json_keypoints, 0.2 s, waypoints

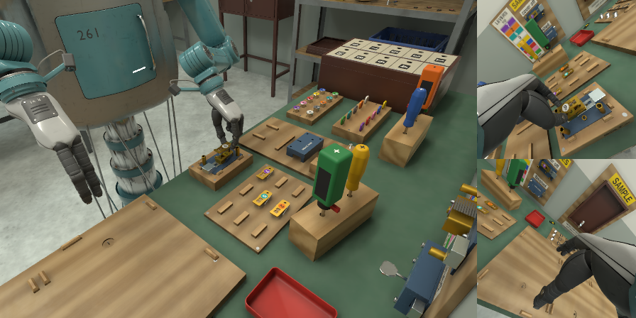R 424 -209 1005, 0 0 -100, 100 0 0, 96, tips 15 -12 123, 21 106 124, 4 106 125. L 383 143 877, 6 -6 -100, -98 -18 -5, 8, tips 15 -30 124, 17 -60 125, 7 -45 62. Base. Camera 884 -252 1317, -60 51 -61, 67 75 -3
{"right": {"points": [423.9, -209.0, 1124.9, 365.6, -208.9, 1005.0, 481.6, -209.0, 1004.7], "thumb": [15.0, -12.0, 123.1], "index": [21.2, 105.6, 124.3], "middle": [4.0, 106.3, 125.3]}, "left": {"points": [376.0, 149.7, 996.4, 369.2, 140.3, 876.1, 396.5, 145.4, 877.4], "thumb": [15.0, -30.0, 124.2], "index": [16.6, -60.4, 125.3], "middle": [6.7, -45.2, 62.3]}, "base": [0.0, 0.0, 0.000]}

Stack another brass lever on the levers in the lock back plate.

{"right": {"points": [423.8, -209.3, 1124.8, 365.6, -209.2, 1004.9, 481.6, -209.3, 1004.6]}, "left": {"points": [377.8, 147.5, 989.5, 373.5, 140.3, 869.4, 393.1, 144.3, 870.1], "thumb": [17.0, -46.9, 119.2], "index": [18.6, -44.9, 119.5], "middle": [6.7, -45.2, 62.2]}, "base": [0.1, 0.1, 0.000]}
